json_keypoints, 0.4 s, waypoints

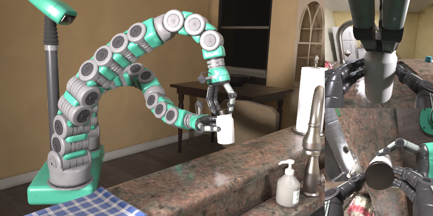R 620 -421 173, 18 -16 -97, -47 85 -23, 47, tips 0 -32 145, 12 32 146, -12 31 146. L 625 -419 111, 58 -81 7, -81 -59 -6, 52, tips 0 37 145, 12 -33 146, -12 -33 146. Camera 305 -1628 430, 8 98 -20, 100 -8 2
{"right": {"points": [598.4, -400.9, 289.8, 635.5, -449.3, 181.1, 604.1, -392.1, 165.6], "thumb": [0.0, -32.3, 144.6], "index": [11.5, 32.5, 146.1], "middle": [-11.5, 31.5, 146.2]}, "left": {"points": [554.7, -321.7, 102.6, 595.8, -439.9, 108.2, 653.9, -397.5, 112.8], "thumb": [0.0, 36.6, 144.8], "index": [11.5, -32.7, 146.4], "middle": [-11.5, -32.5, 145.9]}}

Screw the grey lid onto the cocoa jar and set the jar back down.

{"right": {"points": [604.4, -412.4, 285.5, 635.0, -447.1, 171.8, 609.7, -402.2, 163.3], "thumb": [0.0, -1.1, 133.1], "index": [11.5, 5.8, 138.9], "middle": [-11.5, 5.7, 138.4]}, "left": {"points": [554.7, -321.8, 102.9, 601.8, -435.6, 109.0, 647.9, -402.0, 112.6], "thumb": [0.0, 3.9, 133.9], "index": [11.5, -7.4, 139.8], "middle": [-11.5, -5.5, 138.2]}}
